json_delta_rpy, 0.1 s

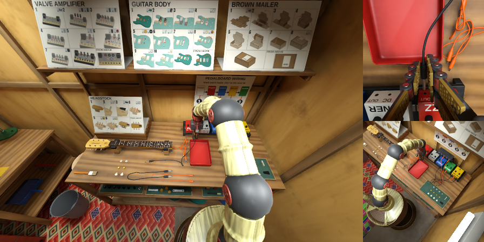R 672 2 82, -1 0 -100, 13 99 0, 12. Base. Camera 60 183 900, 70 -8 -71, -11 -99 0

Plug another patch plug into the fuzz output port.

{"arm": {"position": {"x": 2.8, "y": 0.2, "z": -3.6}, "rotation": {"roll": 0.0, "pitch": 0.0, "yaw": 0.2}, "grip": 0.00}}
